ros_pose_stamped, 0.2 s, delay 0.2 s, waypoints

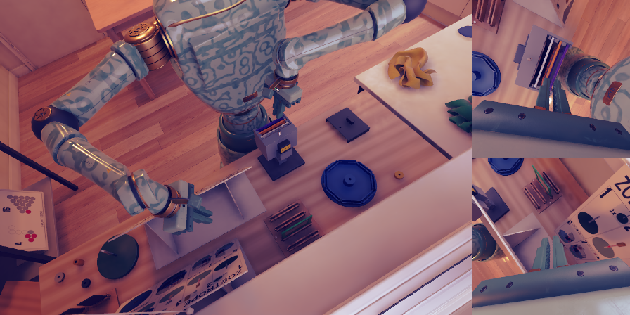R 516 -314 989, 17 38 -91, 91 -41 0, 8. L 302 25 946, 0 -22 -98, -99 -17 3, 7. Base. Camera 777 -241 1609, -52 10 -85, 45 88 -17
right_pose: {position: {x: 0.5157, y: -0.3136, z: 0.9892}, orientation: {x: -0.820, y: -0.531, z: -0.180, w: 0.114}}
right_gripper: {position: 0.0075}
left_pose: {position: {x: 0.3022, y: 0.0253, z: 0.9460}, orientation: {x: 0.761, y: -0.640, z: 0.073, w: 0.084}}
left_gripper: {position: 0.0075}
base: {forward: 0.0000, left: 0.0000, turn_left: 0.000}

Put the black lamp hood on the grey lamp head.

right_pose: {position: {x: 0.5162, y: -0.3132, z: 0.9902}, orientation: {x: -0.818, y: -0.536, z: -0.176, w: 0.114}}
right_gripper: {position: 0.0088}
left_pose: {position: {x: 0.3208, y: 0.1056, z: 0.9260}, orientation: {x: 0.881, y: -0.466, z: 0.039, w: 0.067}}
left_gripper: {position: 0.0088}
base: {forward: 0.0004, left: 0.0001, turn_left: 0.000}
